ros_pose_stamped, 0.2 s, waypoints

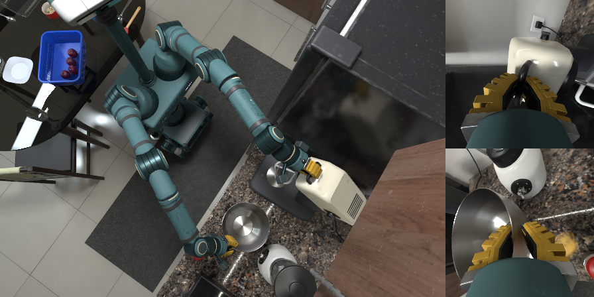R 774 -418 188, 64 28 -71, 2 -94 -35, 7. L 834 -40 475, 92 5 -39, -39 -1 -92, 3. Camera 625 -263 1351, -9 14 -99, 83 55 0
right_pose: {position: {x: 0.7742, y: -0.4182, z: 0.1879}, orientation: {x: -0.923, y: 0.051, z: -0.340, w: 0.172}}
right_gripper: {position: 0.0067}
left_pose: {position: {x: 0.8344, y: -0.0399, z: 0.4752}, orientation: {x: -0.604, y: 0.576, z: -0.378, w: 0.401}}
left_gripper: {position: 0.0025}

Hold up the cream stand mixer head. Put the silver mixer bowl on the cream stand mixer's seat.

right_pose: {position: {x: 0.7714, y: -0.4177, z: 0.1909}, orientation: {x: -0.920, y: 0.055, z: -0.341, w: 0.184}}
right_gripper: {position: 0.0013}
left_pose: {position: {x: 0.8316, y: -0.0394, z: 0.4782}, orientation: {x: -0.604, y: 0.575, z: -0.379, w: 0.401}}
left_gripper: {position: 0.0000}
